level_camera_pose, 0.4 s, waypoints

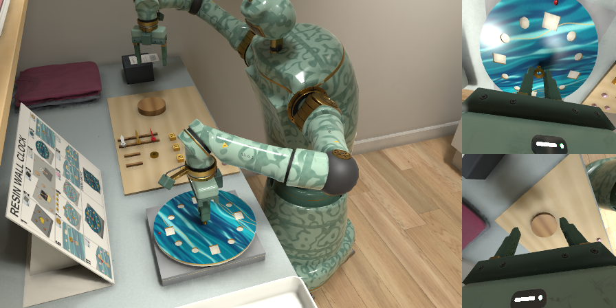R -276 657 1414, -1 100 0, 100 1 -10, 80. L -61 730 739, 1 100 1, -31 0 95, 21. Base. Camera 820, 0 60 80, 100 -1 0
R431664604499600500600501490080 L485683435501600501469500595021 B500500500

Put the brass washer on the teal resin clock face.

L485684435502600501469500595000
